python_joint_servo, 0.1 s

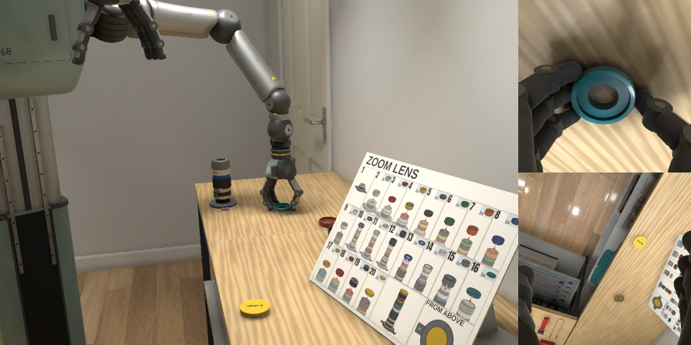R joints 135 -2 -115 82 -71 48 81, 514 45 1348, 0 0 -100, 0 100 0, 126, tips 0 -75 145, 23 74 147, 0 74 147, -23 74 147. L joints 46 87 -98 83 -37 4 -71, 272 640 868, 0 -1 -100, 93 36 0, 54, tips 0 35 145, 23 -29 147, 0 -36 147, -23 -29 147. Torso joints 923. Base. Camera 1449 -395 1363, -76 61 -24, 64 77 -5
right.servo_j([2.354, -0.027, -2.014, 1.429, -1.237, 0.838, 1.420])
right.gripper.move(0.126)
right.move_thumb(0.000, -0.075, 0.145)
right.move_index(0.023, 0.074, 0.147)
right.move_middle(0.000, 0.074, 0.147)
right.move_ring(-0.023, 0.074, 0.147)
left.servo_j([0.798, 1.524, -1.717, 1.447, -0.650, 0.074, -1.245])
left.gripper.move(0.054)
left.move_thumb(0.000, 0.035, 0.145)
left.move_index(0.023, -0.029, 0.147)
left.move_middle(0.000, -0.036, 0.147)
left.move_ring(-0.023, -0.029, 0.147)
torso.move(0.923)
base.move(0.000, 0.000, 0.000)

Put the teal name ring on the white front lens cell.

left.gripper.move(0.036)
left.move_thumb(0.000, 0.021, 0.142)
left.move_index(0.023, -0.024, 0.145)
left.move_middle(0.000, -0.027, 0.146)
left.move_ring(-0.023, -0.024, 0.145)
